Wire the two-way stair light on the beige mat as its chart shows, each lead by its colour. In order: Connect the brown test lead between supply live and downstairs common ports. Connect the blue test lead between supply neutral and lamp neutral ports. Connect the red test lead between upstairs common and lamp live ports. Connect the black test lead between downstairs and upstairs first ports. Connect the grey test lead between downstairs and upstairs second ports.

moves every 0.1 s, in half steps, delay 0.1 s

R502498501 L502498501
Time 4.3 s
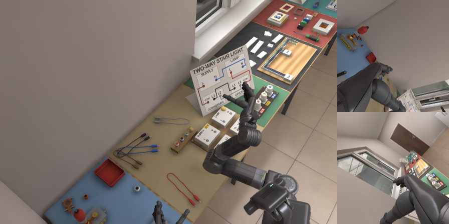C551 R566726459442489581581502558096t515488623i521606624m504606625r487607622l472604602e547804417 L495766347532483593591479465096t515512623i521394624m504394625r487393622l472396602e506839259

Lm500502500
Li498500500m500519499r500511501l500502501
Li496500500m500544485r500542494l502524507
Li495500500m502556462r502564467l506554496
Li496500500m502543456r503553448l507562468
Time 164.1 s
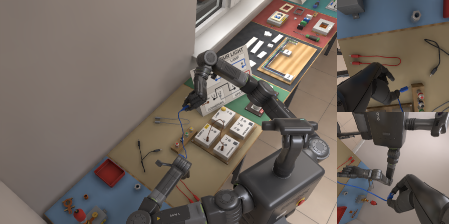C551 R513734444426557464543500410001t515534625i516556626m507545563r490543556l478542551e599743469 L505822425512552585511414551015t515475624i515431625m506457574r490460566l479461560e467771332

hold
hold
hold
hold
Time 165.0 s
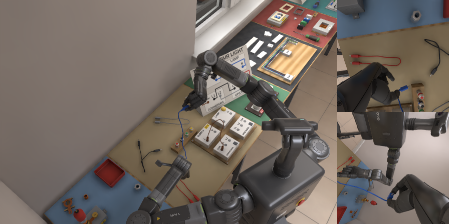C551 R513734444426557465543500410001t515534625i516556626m507545563r490543556l478542551e599743469 L505822425512552585511415551015t515475624i515431625m506457574r490460566l479461560e467771332

L514536552503496484500
L512532551501496488500
L511524541
L509514528
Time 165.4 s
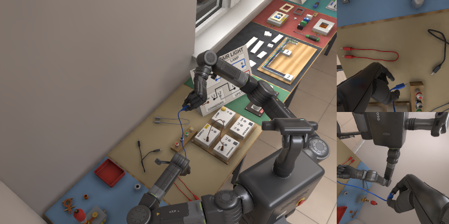C551 R513734444426557465543500410001t515534625i516556626m507545563r490543556l478542551e599743469 L506828434514550586502413550015t515475624i515431625m506457574r490460566l479461560e466775339

L506508516
L503504509
hold
hold
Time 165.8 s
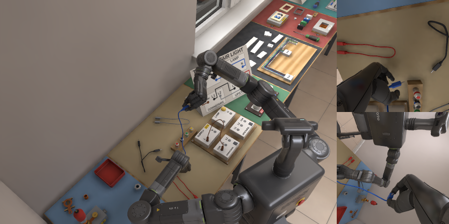C551 R513734444426557465543500410001t515534625i516556626m507545563r490543556l478542551e599743469 L507831438514549586501413550015t515475624i515431625m506457574r490460566l479461560e466777344

hold
L501498498t500495500i500504500
L499496496
Li500504500
Lt500496500i501505500
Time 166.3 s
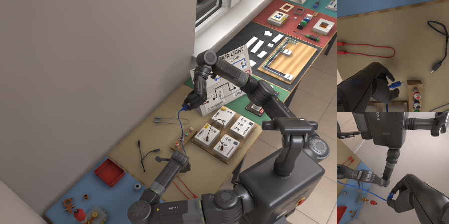C551 R513734444426557465543500410001t515534625i516556626m507545563r490543556l478542551e599743469 L507831438514549586501413550010t515471624i515434625m506457574r490460566l479461560e466777344

Lt500497500
Lt500497500i501505500
Lt500496500i500504500
Lt500496500i500504500
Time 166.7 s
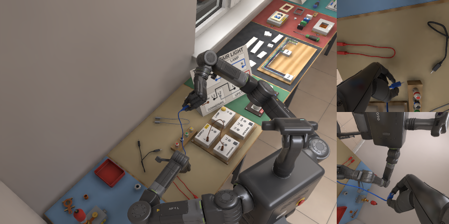C551 R513734444426557464543500410001t515534625i516556626m507545563r490543556l478542551e599743469 L507831438514549586501413550004t515467624i516439625m506457574r490460566l479461560e466777343

Lt500496500i500505500
Lt500498499i500503499
Lt500492497i501509497m500500498r500500498l500500498
R506504500 L495488496499496496500t501485494i502515494m500500497r500500497
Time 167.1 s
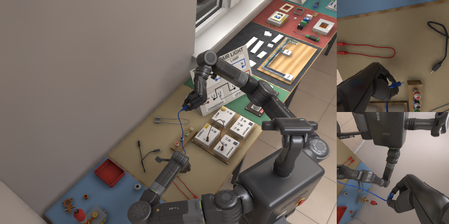C551 R513734444426557465543500410001t515534625i516556626m507545563r490543556l478542551e599743469 L507831438514549586501413550001t515466624i516442626m506457574r490460566l479461560e466777343

R514514502501502498500e515506513 L483466489498488485500t502482494i503516494l501500497
R520526504 L468444480497480474500i503517493m500500497r500500497
R524532503501502498500 L461430476497474468500m500500497r500500497l501500497
R528540504501502496500 L456418472497470462500m500500497
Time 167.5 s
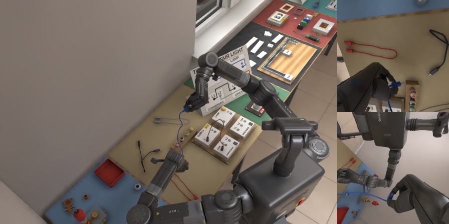C551 R515738445426558465542500409001t515534625i516556626m507545563r490543556l478542551e601744471 L502824436512549586486415550000t515464624i516443625m506456570r490460563l479461557e466774339

R527542506504504495500 L452410471496468457500m500500497r500500497l500500498
R529548507504504495500 L449400468495466453500m500500497r500500497l500500498
R530550505501504496500t502519494e535532523 L451394469494464450500
R528554504501504496500e536530521 L455388468494462450500m500500497r500499497l500499498
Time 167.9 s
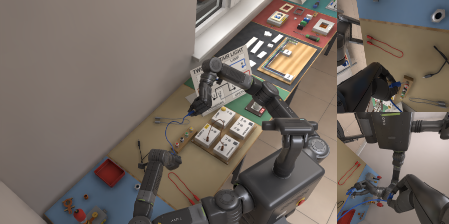C551 R520747446427561468540500408001t515534625i516556626m507545563r490543556l478542551e607751476 L492806430507549587452425546000t515464624i516443625m506456567r490460559l479461554e467767327

R527556502502504494500 L463384470494460448500
R521558498502504494500 L471380473494460448500
R516558496502504494500 L482382478494462448500m500499498r499499499l500499499
R510560495502504494500 L495380482494462448500
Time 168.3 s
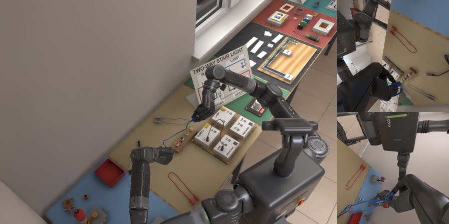C551 R524758446429564471537500407001t515534625i516556626m507545563r490543556l478542551e614758479 L484784424501551586419450531000t515464624i516443625m506456565r491459557l479460552e470763319

R503560490502504494500 L512380489494464450500
R498558487502504494500e506522502 L527382493495466455500r500498499l500499499e499482502
R492558483504504495500 L544384500495468459500
R489556480504504495500 L555386504496472463500
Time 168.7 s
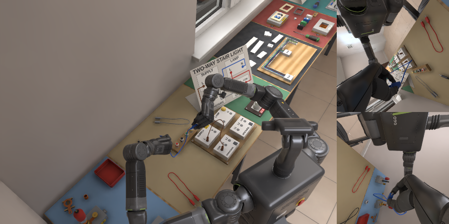C551 R524770444431567474535499406001t515534625i516556626m507545563r490543556l478542551e616764480 L486762422498555584403480510000t515464624i516443625m506455563r490458556l478458551e470761318

R483556478501504496500 L565392507497476468500
R482550478501504496500 L569398508499482477500
R479550479501504496500 L570404510500490487500
R481544480503504497500e485512494 L570410510
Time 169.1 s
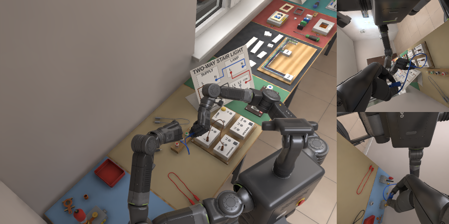C551 R520781440432569477532500405001t515534625i516556626m507545563r490543556l478542551e615769479 L498741423496557582400499496000t515464624i516443625m506455563r490457556l478458551e468757324

R480542482e483510493 L567418512e491458560
R484534483 L562428510
R486530485500502500500 L556438508
R491522489 L542454506
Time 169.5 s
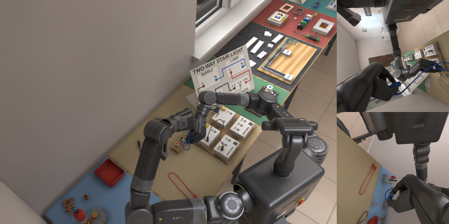C551 R516790437433571478531500405001t515534625i516556626m507545563r490543556l478542551e612771478 L510726425496557582400500495000t515464624i516443625m506455563r490457556l478458551e466750336

hold
R501500498
L502498499
hold
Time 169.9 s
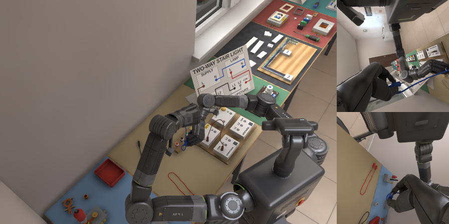C551 R515792436433571479530500405001t515534625i516556626m507545563r490543556l478542551e611773477 L514722426496557582400500495000t515464624i516443625m506455563r490457556l478458551e467746341

R504498499t502517494i503483493
R504506499t501514495i502486494
R504518499t501512496i502488495
R502534499t501510497i502490496
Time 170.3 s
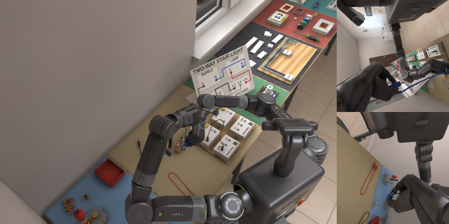C551 R515793436433571479530500405001t516534625i516556626m507545563r490543556l478542551e611773477 L514722426496557582400500495000t515464624i516443625m506455563r490457556l478458551e467746341

R502544499t501509497i502491497
R502548499i501492497
R502544501t501508498m500500501l500500501e503520497
R502540501i501492498r500500501e503516497
